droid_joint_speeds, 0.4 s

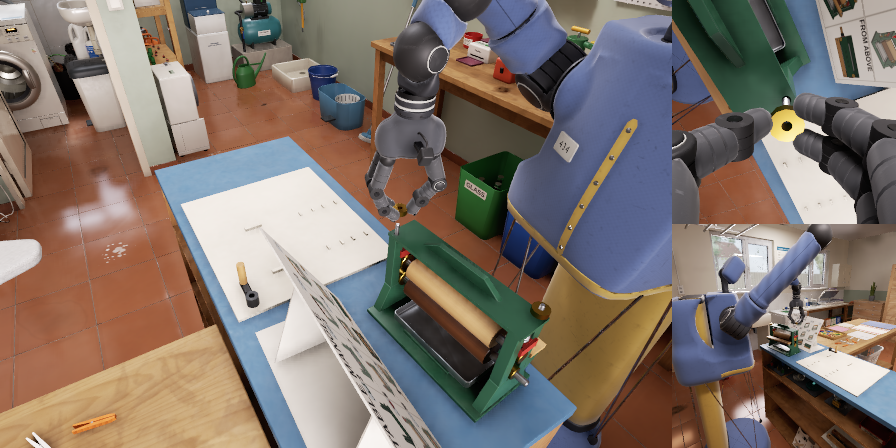R joints 138 18 -111 123 -62 35 -155, 555 26 1153, 0 -1 -100, 98 -19 1, 15, tips 0 -20 176, 15 16 178, -15 18 177. Torso joints 644. Base. Camera 830 580 1595, -21 -75 -62, -96 27 0

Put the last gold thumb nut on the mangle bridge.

[-0.04, 0.00, -0.01, 0.01, 0.01, -0.05, 0.01, 1.00, 0.000, 0.000, 0.000, 0.000, 0.000, 0.000, 0.000, 0.000, 0.000, 0.000, 0.000, 0.000, 0.000]
